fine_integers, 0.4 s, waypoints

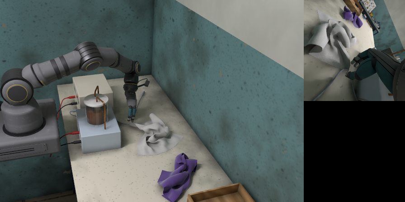R 490 107 46, -10 3 -100, -23 -97 0, 26, tips 13 20 105, 18 59 106, 3 59 105. Base. Camera 178 -1083 836, 28 82 -50, 95 -30 4
49005,10676,4583,-31014,3626,1542,2613,1294,1983,10492,1775,5860,10551,325,5852,10497,0,0,0

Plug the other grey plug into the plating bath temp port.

49011,10676,4576,-31015,3616,1540,5425,1265,-946,10325,1247,8816,10384,457,3672,6973,9,-2,0
